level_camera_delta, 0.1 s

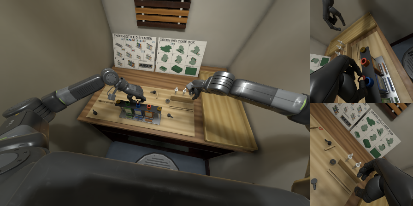R 217 462 374, 0 100 0, -6 0 100, 24, tips 14 28 124, 24 66 125, 6 67 125, -10 41 66, -22 39 59. L -103 516 361, 0 100 0, -100 0 -5, 4, tips 18 -33 106, 18 -59 107, 6 -45 65, -10 -42 58, -21 -41 53. Base. Camera 690, 0 82 57, 100 0 0

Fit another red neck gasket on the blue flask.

R500500500500500500501t500500500i501500500m500501500r500500500l500500499 L497515498499499500497t500498499i501502499m500500500r500500501l500501500 B500500500
